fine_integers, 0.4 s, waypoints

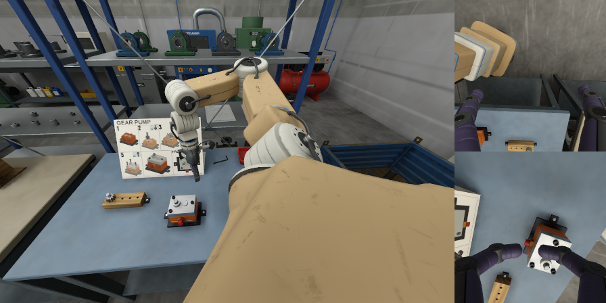R 298 -412 169, 1 1 -100, -67 74 0, 19, tips 0 -18 130, 0 18 131. L 398 234 331, 1 0 -100, 87 50 1, 126, tips 0 75 146, 0 -74 147. Base. Head -70 40. Camera 46 -81 618, 26 -72 -64, -94 -34 0
29789,-41160,16871,-11322,29205,121,1902,0,-1811,13000,0,1752,13085,39809,23439,33117,15736,27138,54,12610,0,7457,14601,0,-7407,14654,0,0,0,-12221,6902

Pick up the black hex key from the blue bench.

27921,-55470,10969,-11209,29304,2,1868,0,-1775,13063,0,1711,13097,39814,23391,33130,15736,27143,57,12610,0,7458,14601,0,-7408,14653,-25,-7,5,-12219,6903
